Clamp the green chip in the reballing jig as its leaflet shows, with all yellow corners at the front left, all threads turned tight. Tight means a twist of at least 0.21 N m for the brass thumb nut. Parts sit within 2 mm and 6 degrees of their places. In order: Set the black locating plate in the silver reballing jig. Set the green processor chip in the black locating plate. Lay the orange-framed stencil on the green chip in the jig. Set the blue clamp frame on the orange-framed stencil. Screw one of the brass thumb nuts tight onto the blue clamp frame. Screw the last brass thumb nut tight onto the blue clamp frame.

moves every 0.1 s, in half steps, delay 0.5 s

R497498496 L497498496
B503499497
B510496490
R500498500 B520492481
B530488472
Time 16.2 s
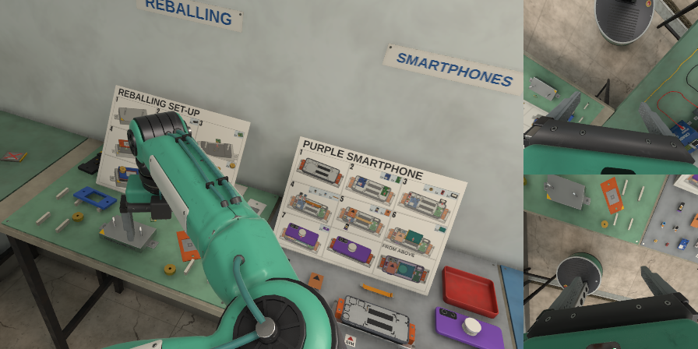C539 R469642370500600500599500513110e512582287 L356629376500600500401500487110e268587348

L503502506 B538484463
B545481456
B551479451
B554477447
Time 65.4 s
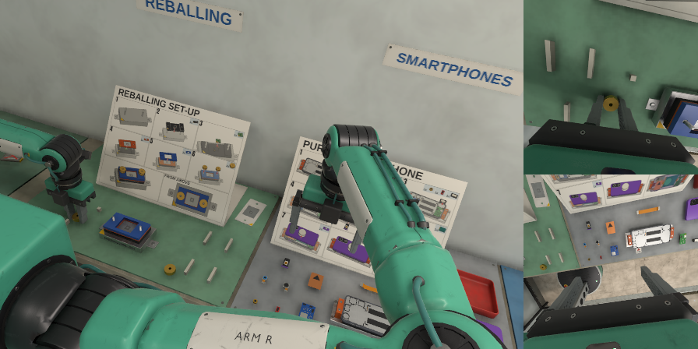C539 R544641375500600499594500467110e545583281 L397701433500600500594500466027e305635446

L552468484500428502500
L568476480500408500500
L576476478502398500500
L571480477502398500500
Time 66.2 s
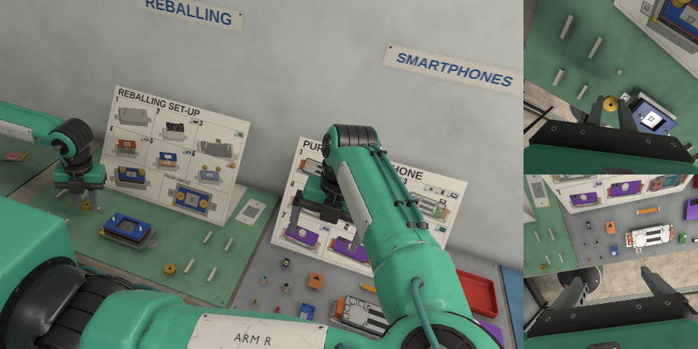C539 R544641375500600499594500467110e545583281 L408687430500600500598500518027e317629451

L500502498
hold
L498498498
hold
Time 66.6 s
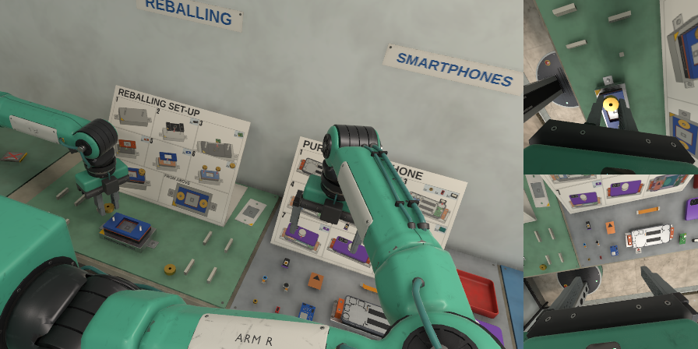C539 R544642375500600499594500467110e545583281 L421684427500600500570500572027e333629453

L498500498
L498504498
L498506498
L498504498
L498504498
L498504498
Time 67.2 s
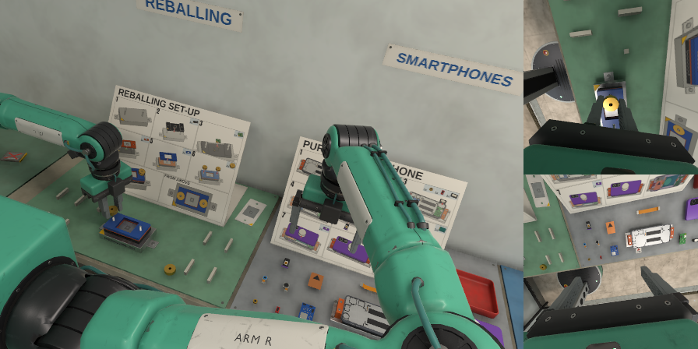C539 R544641375500600499594500467110e545583281 L424685426500600500560500580027e335630453

L498506498
L498506500
L498506500
L498498498
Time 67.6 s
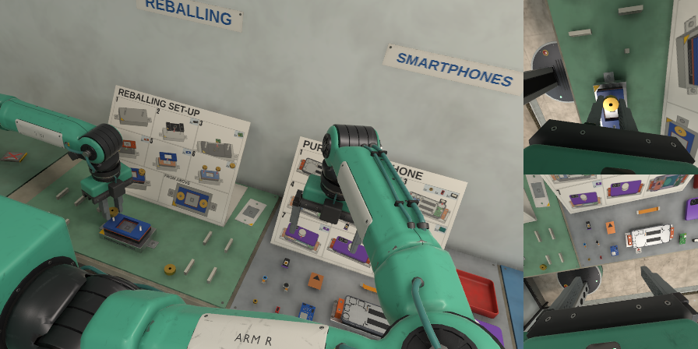C539 R544641375500600499594500467110e545583281 L424687426500600500560500580027e335631453

hold
hold
hold
hold
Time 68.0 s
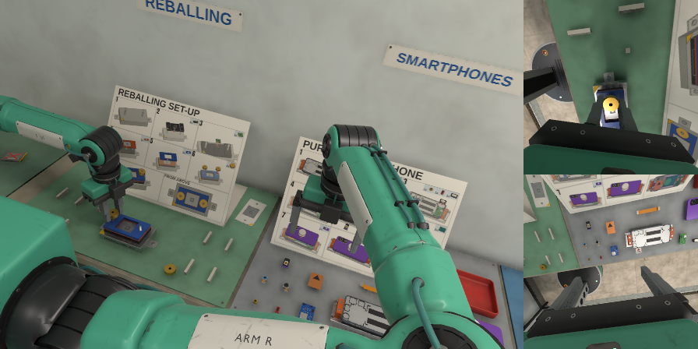C539 R544641375500600499594500467110e545583281 L424688426500600500560500580027e335632453

hold
L498498500
L498500500
L498504500
L498506500502500498500
L498506500
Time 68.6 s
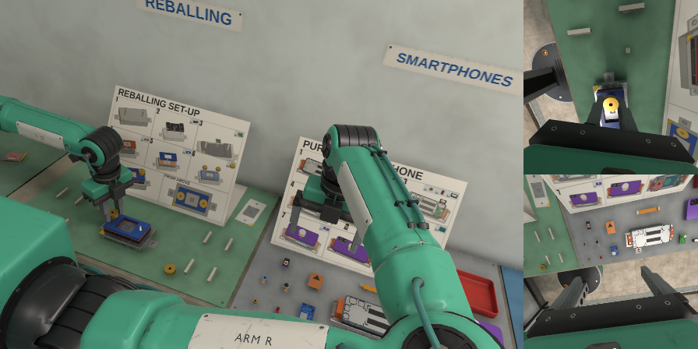C539 R544641375500600499594500467110e545583281 L424688426500600500560500580027e335632453

L498504500
L498504500
L498504500
L498502500
L498502500
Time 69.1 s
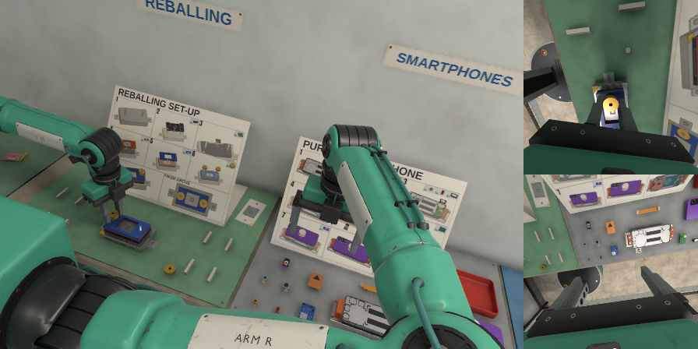C539 R544641375500600499594500467110e545583281 L424689426500600500560500580027e335632453

L498504500
hold
hold
hold
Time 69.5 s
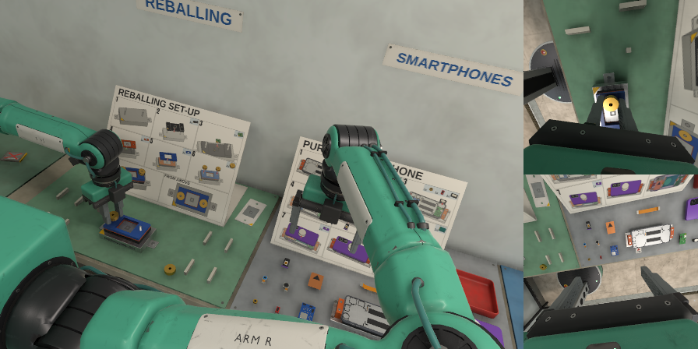C539 R544641375500600499594500467110e545583281 L424690425500600500560500580027e335633453

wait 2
L498504498
L496504501
hold
L496504503
hold
L499504504
hold
L500504502
hold
L502504502
L502504500
hold
L500504498
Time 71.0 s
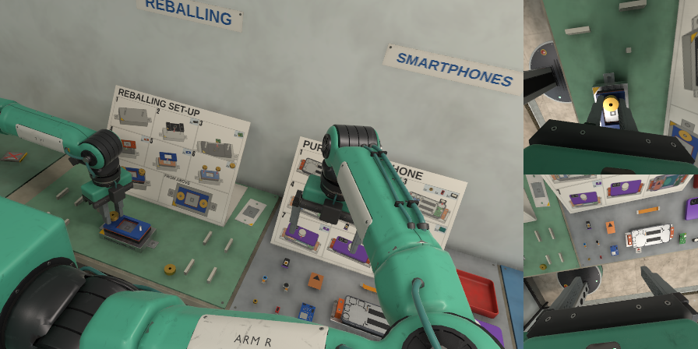C539 R544641374500600500594500467110e545583282 L424690425500600500560500580027e334633453

L499504496
hold
L497502496500500500500
L495504497
hold
L493504497
hold
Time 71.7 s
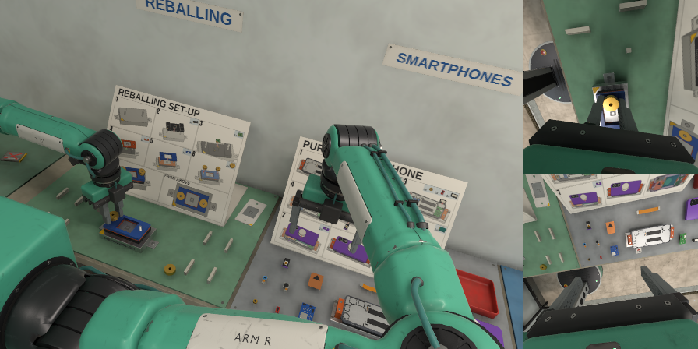C539 R544641375500600499594500467110e545583282 L424690425500600500560500580027e335633453

L492504499
L492504501
hold
L492504503
L493506505
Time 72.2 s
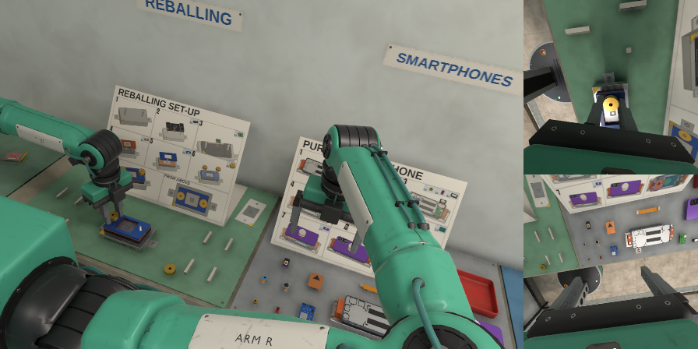C539 R544642375500600499594500467110e545583281 L424690425500600501560499580027e334633453

L493506507
L495504507
L499504506
L501504506
hold
